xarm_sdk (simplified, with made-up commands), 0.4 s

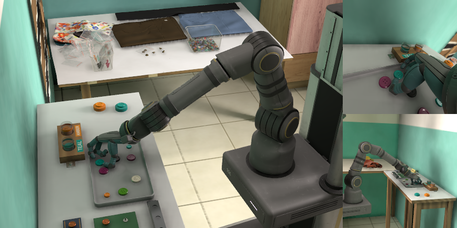R 577 -56 4, 45 19 -87, 51 -86 8, 21, tips 15 16 91, 14 63 91, 5 37 62. Base. Camera 758 931 847, -30 -76 -57, -93 37 0
arm.set_servo_cartesian([576.5, -55.8, 4.3, 174.9, -28.6, 33.3])
arm.set_gripper_position(219)
arm.move_thumb(14.6, 16.3, 90.6)
arm.move_index(13.7, 62.8, 91.2)
arm.move_middle(5.3, 36.6, 61.9)
base.move(0.0, 0.0, 0.0)

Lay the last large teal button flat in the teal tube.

arm.set_servo_cartesian([577.0, -55.5, 3.3, 175.8, -28.3, 32.8])
arm.set_gripper_position(145)
arm.move_thumb(13.6, 21.3, 90.5)
arm.move_index(13.7, 57.8, 91.2)
arm.move_middle(5.3, 36.2, 61.5)
